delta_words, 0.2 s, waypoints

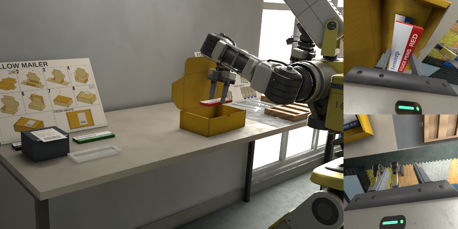R 520 252 1573, -12 99 12, 72 0 70, 65. L 199 351 1564, -16 98 -14, 69 1 -72, 50. Base. Camera 474, 1 26 97, 100 -4 0

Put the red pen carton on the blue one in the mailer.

R right 0 L left 2 down 37 away 4 tipaway 0 close 10
